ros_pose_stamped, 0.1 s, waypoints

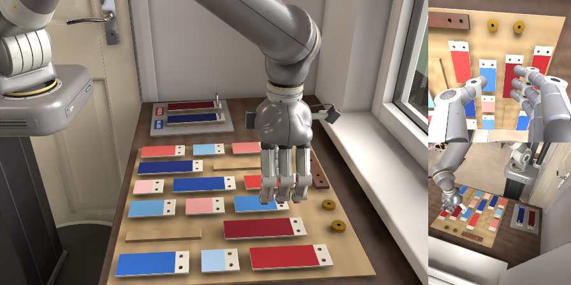R 636 -250 97, -1 -1 -100, 9 -100 1, 51, tips 0 -38 176, 30 37 178, 0 36 178, -30 36 178. Camera 549 -877 548, -5 86 -50, 100 4 -2
pose: {position: {x: 0.6360, y: -0.2502, z: 0.0972}, orientation: {x: 0.999, y: 0.043, z: -0.005, w: 0.005}}
gripper: {position: 0.0514}
thumb: {thumb_x: 0.0000, thumb_y: -0.0384, thumb_z: 0.1756}
index: {index_x: 0.0303, index_y: 0.0370, index_z: 0.1775}
middle: {middle_x: 0.0000, middle_y: 0.0363, middle_z: 0.1780}
ring: {ring_x: -0.0303, ring_y: 0.0365, ring_z: 0.1781}

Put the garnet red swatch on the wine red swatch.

pose: {position: {x: 0.6506, y: -0.2888, z: 0.0790}, orientation: {x: 0.998, y: 0.065, z: -0.011, w: 0.001}}
gripper: {position: 0.0508}
thumb: {thumb_x: 0.0000, thumb_y: -0.0387, thumb_z: 0.1756}
index: {index_x: 0.0303, index_y: 0.0372, index_z: 0.1775}
middle: {middle_x: 0.0000, middle_y: 0.0365, middle_z: 0.1780}
